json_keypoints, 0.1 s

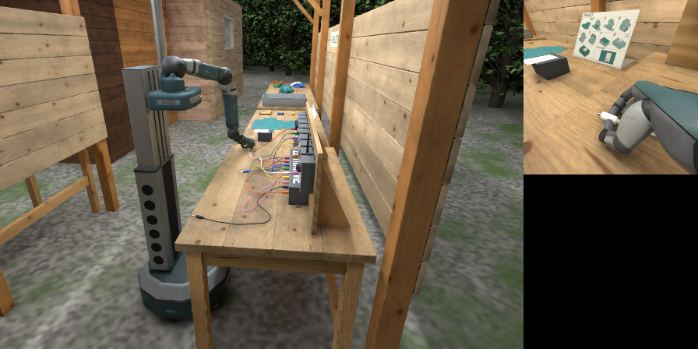R 347 503 837, -18 61 -77, 96 29 0, 2, tips 18 34 106, 18 58 108, 6 44 63. Base. Camera 622 -1512 1509, -8 92 -39, 100 9 1
{"arm": {"points": [368.9, 430.3, 929.8, 336.7, 500.2, 837.1, 358.1, 506.6, 837.2], "thumb": [17.8, 33.8, 105.9], "index": [18.3, 58.1, 107.6], "middle": [6.4, 44.2, 63.5]}, "base": [0.0, 0.0, 0.000]}

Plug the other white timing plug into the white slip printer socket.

{"arm": {"points": [368.7, 427.2, 926.0, 337.8, 501.7, 836.6, 357.4, 507.0, 836.6], "thumb": [17.9, 36.0, 104.8], "index": [19.3, 54.1, 105.6], "middle": [6.4, 44.6, 63.3]}}
